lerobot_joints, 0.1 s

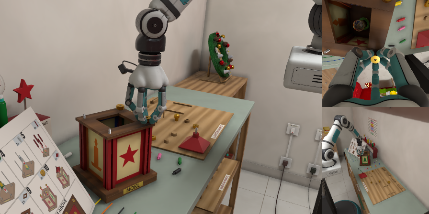R joints -40 42 96 0 42 -163, 495 363 207, -1 0 -100, -93 -37 0, 22, tips 0 -19 147, 18 -6 147, 12 16 147, -11 15 147, -19 -6 147. Torso joints 830. Base. Camera 155 1086 526, 36 -87 -34, -91 -40 6
{"j1.pos": -39.6, "j2.pos": 41.9, "j3.pos": 96.0, "j4.pos": 0.4, "j5.pos": 42.1, "j6.pos": -162.5, "grip.pos": 14, "thumb_x.pos": 0.0, "thumb_y.pos": -19.3, "thumb_z.pos": 146.6, "index_x.pos": 18.4, "index_y.pos": -6.2, "index_z.pos": 146.6, "middle_x.pos": 11.6, "middle_y.pos": 15.6, "middle_z.pos": 147.0, "ring_x.pos": -11.0, "ring_y.pos": 15.4, "ring_z.pos": 147.2, "little_x.pos": -18.7, "little_y.pos": -6.0, "little_z.pos": 146.5, "t1.pos": 830.0, "forward.pos": 0.0, "left.pos": 0.0, "turn_left.pos": 0.0}

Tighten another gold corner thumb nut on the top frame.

{"j1.pos": -39.7, "j2.pos": 42.0, "j3.pos": 96.0, "j4.pos": 0.5, "j5.pos": 42.1, "j6.pos": -141.6, "grip.pos": 4, "thumb_x.pos": 0.0, "thumb_y.pos": -12.2, "thumb_z.pos": 142.6, "index_x.pos": 8.4, "index_y.pos": -2.2, "index_z.pos": 140.6, "middle_x.pos": 4.6, "middle_y.pos": 6.6, "middle_z.pos": 141.0, "ring_x.pos": -4.0, "ring_y.pos": 5.4, "ring_z.pos": 140.2, "little_x.pos": -8.7, "little_y.pos": -3.0, "little_z.pos": 140.6, "t1.pos": 830.0, "forward.pos": 0.0, "left.pos": -0.2, "turn_left.pos": 0.0}
